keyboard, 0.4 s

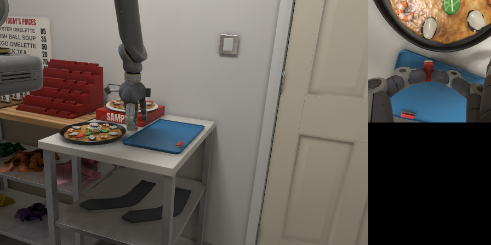R -175 329 1046, 0 100 2, -1 -2 100, 8, tips 0 -19 158, 30 113 167, 0 13 160, -30 113 166. Base. Camera 379, 2 27 96, 100 -6 0

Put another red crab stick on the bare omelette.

> a59 f10 w29 q9 x8
